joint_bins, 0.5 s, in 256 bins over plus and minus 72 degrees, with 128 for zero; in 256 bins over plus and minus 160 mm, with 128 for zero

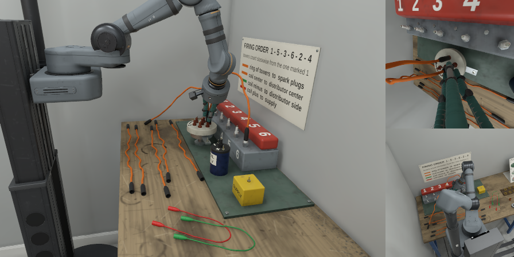R joints 25 -7 51 110 48 48 -133, 572 -7 156, 11 57 -82, 76 -58 -30, 20. Torso joints 937. Base. Camera 174 -991 515, 29 88 -37, 95 -31 3

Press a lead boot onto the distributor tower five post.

128 128 130 127 129 127 126 20 128 128 128 128
